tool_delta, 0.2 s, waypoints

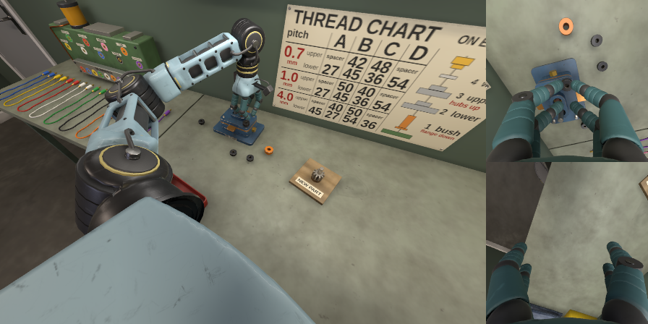R 407 244 -36, -1 100 -1, -4 1 100, 112, tips 19 -66 131, 19 66 131, -19 66 131, -19 -66 131. L 12 389 510, 0 100 0, -69 0 -72, 10, tips 19 13 131, 19 -13 131, -19 -13 131, -19 13 131. Base. Head 47 52. Camera 514, 0 79 61, 100 0 0

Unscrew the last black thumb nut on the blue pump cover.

R500500500i500500500m500500500r500500500 L499500528501499512501t500500500i500500500m500500500r500500500 B500500500
